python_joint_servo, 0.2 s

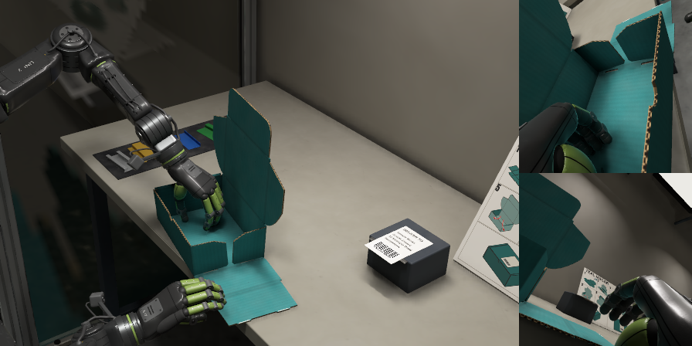R joints 57 55 -104 119 -61 -71 129, 497 -155 19, 86 27 -44, 46 -3 89, 50, tips 15 15 124, 21 79 125, 4 80 125, -13 80 122, -27 82 109. L joints 110 43 -124 107 76 -34 35, 509 130 17, 1 1 -100, -79 61 0, 41, tips 15 -19 124, 21 -75 125, 4 -75 125, -12 -76 122, -28 -78 110. Torso joints 293. Base. Camera 375 -1272 960, 17 85 -50, 98 -19 1
right.servo_j([0.998, 0.964, -1.816, 2.079, -1.063, -1.233, 2.250])
right.gripper.move(0.050)
right.move_thumb(0.015, 0.015, 0.124)
right.move_index(0.021, 0.079, 0.125)
right.move_middle(0.004, 0.080, 0.125)
right.move_ring(-0.013, 0.080, 0.122)
right.move_little(-0.027, 0.082, 0.109)
left.servo_j([1.918, 0.752, -2.160, 1.863, 1.335, -0.594, 0.612])
left.gripper.move(0.041)
left.move_thumb(0.015, -0.019, 0.124)
left.move_index(0.021, -0.075, 0.125)
left.move_middle(0.004, -0.075, 0.125)
left.move_ring(-0.012, -0.076, 0.122)
left.move_little(-0.028, -0.078, 0.110)
torso.move(0.293)
base.move(0.000, 0.000, 0.000)

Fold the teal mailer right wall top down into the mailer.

right.servo_j([1.010, 0.945, -1.801, 2.047, -1.042, -1.210, 2.253])
right.move_thumb(0.015, 0.014, 0.124)
right.move_middle(0.004, 0.079, 0.125)
left.servo_j([1.898, 0.755, -2.168, 1.866, 1.295, -0.581, 0.639])
left.gripper.move(0.042)
left.move_thumb(0.016, -0.018, 0.125)
left.move_index(0.021, -0.074, 0.126)
left.move_middle(0.003, -0.075, 0.125)
